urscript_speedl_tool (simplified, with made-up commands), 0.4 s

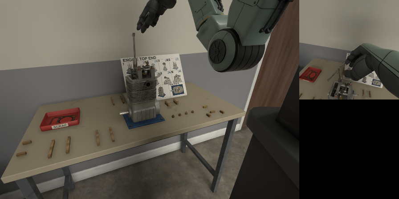R -30 16 734, -51 85 -8, -25 -6 97, 21, tips 19 36 149, 31 76 150, 8 76 150, -13 48 80. Base. Camera 1218, -1 45 90, 100 1 0

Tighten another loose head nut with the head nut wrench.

speedl(in_tool([-0.067, -0.003, 0.039, 0.09, 1.15, 0.02]), a=5)
rq_move(208)
set_thumb([0.000, 0.000, 0.000])
set_index([0.000, 0.000, 0.000])
set_middle([0.000, 0.000, 0.000])
set_ring([0.000, 0.000, 0.000])
set_base([0.000, 0.000, 0.000])
